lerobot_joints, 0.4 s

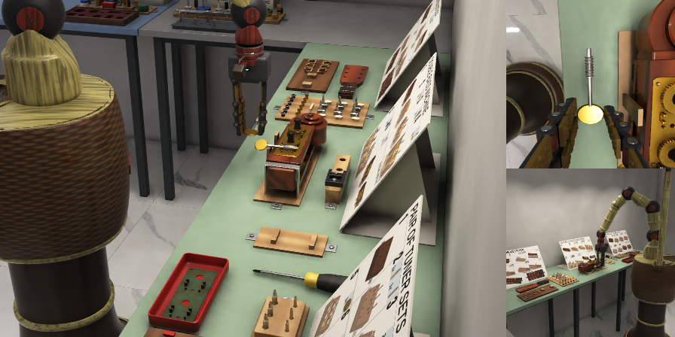R joints 1 8 42 102 0 26 -66, 496 -6 99, 1 0 -100, 91 -41 1, 36. Torso joints 264. Camera 243 -1487 779, 15 87 -47, 98 -17 0
{"j1.pos": 0.8, "j2.pos": 8.3, "j3.pos": 42.2, "j4.pos": 102.2, "j5.pos": -0.2, "j6.pos": 26.4, "j7.pos": -66.4, "grip.pos": 27, "t1.pos": 264.0}

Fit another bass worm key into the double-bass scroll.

{"j1.pos": 1.1, "j2.pos": 4.9, "j3.pos": 38.9, "j4.pos": 102.9, "j5.pos": 0.1, "j6.pos": 33.0, "j7.pos": -44.6, "grip.pos": 23, "t1.pos": 264.0}
